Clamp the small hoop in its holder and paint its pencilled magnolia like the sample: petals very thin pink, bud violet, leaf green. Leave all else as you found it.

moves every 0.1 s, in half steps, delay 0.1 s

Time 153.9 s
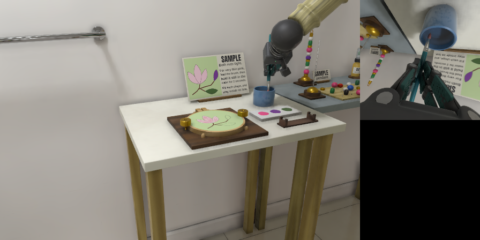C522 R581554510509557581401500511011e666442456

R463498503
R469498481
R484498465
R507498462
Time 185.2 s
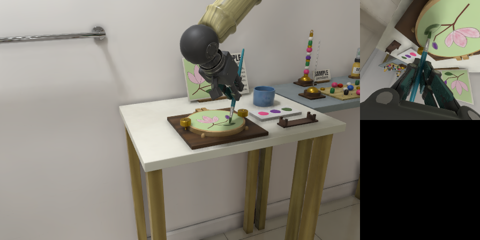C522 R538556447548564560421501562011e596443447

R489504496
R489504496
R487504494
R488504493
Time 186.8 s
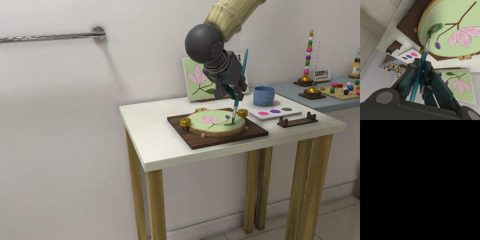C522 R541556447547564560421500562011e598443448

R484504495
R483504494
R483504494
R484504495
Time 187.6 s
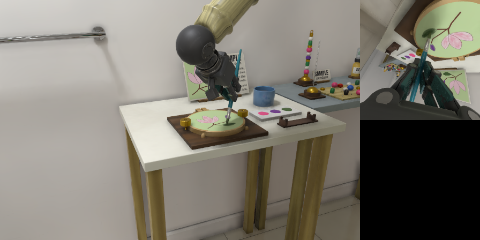C522 R536556445548564560421501562011e594444447

hold
hold
R497480501
R500454504
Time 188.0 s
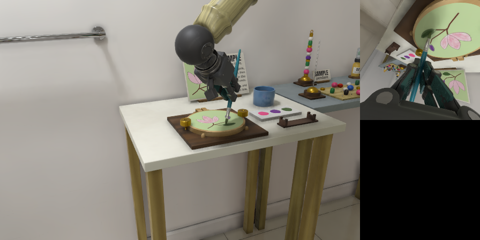C522 R535555445547564560421501561011e595443447

R516434524502494501500e552464503
R535436547503488499500
R550460575504482498500
R560486590504478498500
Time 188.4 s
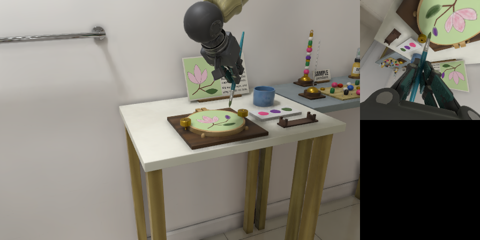C522 R543543458541563566415500553011e609436448

R564496595504476498500
R568498597504474498500e609502524
R568498597505474499500e615506523
R566500596505474499500e613508517
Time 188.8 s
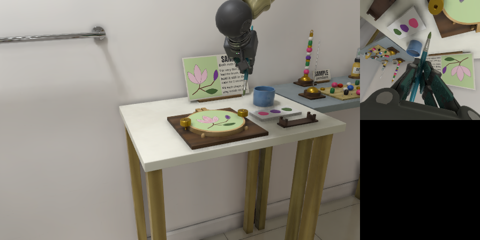C522 R556543476530561573408500539011e633435453

R564498595505474499500e614510513
R564498595504476498500e619516509
R567498594504476498500
R565504590505476499500
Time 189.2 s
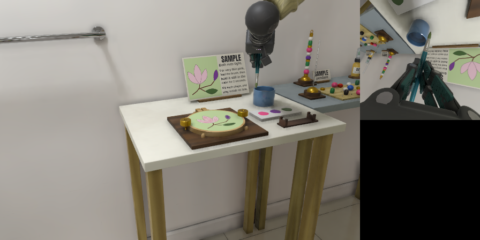C522 R570543496517559579402500522011e658439455

R550522572505480499500
R534542548503486499500
R515550525e518534516
R504546509
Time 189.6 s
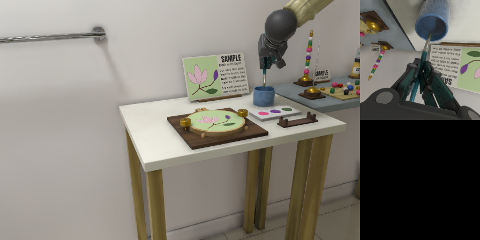C522 R578550508509558581401500511011e669445457

R491526511
R481508516
R480498498
R489498472
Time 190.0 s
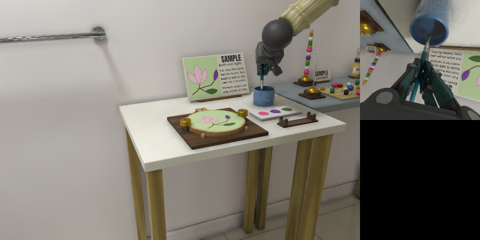C522 R575554509509558581401500511011e665446458

R507498465
R525498473
R534498495
R532500517
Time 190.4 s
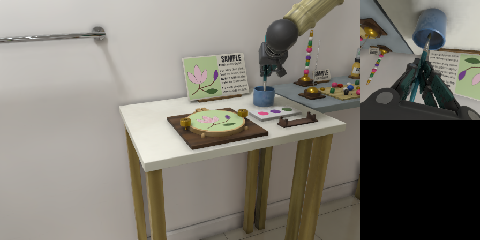C522 R580553505509558581401500511011e669446457

R514500532e521510501
R493500535e500508504
R473500521
R461498502
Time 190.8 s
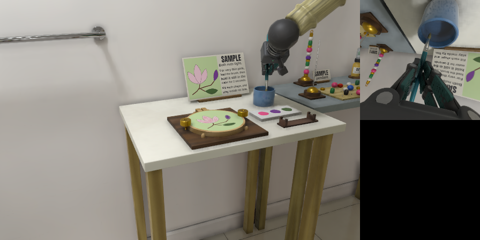C522 R578554511509558581401500511011e669447458

R467498480
R483498466
R509498466500498500500
R527498474
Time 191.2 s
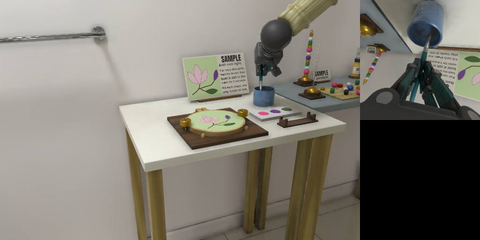C522 R577554505509558581401500510011e664445458

R535500496e542510497
R531500514
R505500519
R479494511
